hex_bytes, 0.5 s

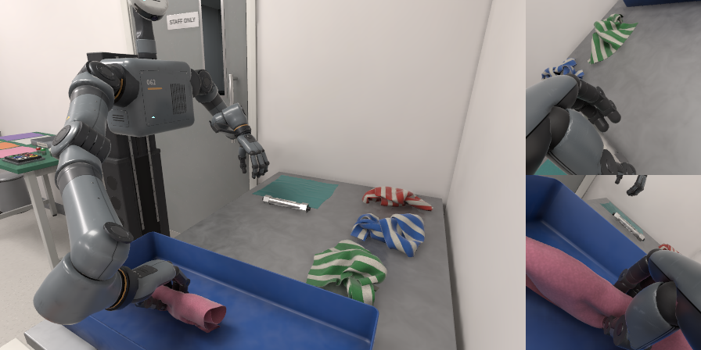R -199 428 467, 14 96 25, 45 -29 85, 3, tips 16 40 121, 25 61 123, 6 57 123, -14 59 120. L -47 328 990, 0 100 -1, -66 0 75, 49, tips 16 -13 123, 27 -79 124, 6 -80 125, -16 -80 121. Base. Camera 1260, 0 32 95, 100 0 0

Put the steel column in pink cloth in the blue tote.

80772881B97D7FC7F6FFF8008008008008008008008008008008008008008008008008008007B9800800800800800800800800800800800800800800800
